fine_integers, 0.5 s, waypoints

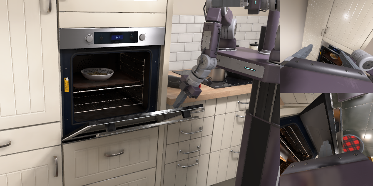R 398 -101 1009, 23 -43 -87, 0 90 -45, 0. L 414 134 1492, 54 -84 -7, -83 -55 9, 110. Camera 1249 1030 1503, -48 -83 -30, -87 49 4
39765,-10059,100858,-802,28399,-6677,0,41431,13394,149152,17023,-8283,15104,11000

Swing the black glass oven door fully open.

39693,-4921,89913,-659,28515,-5442,0,41477,13426,149140,17015,-8288,15105,11000
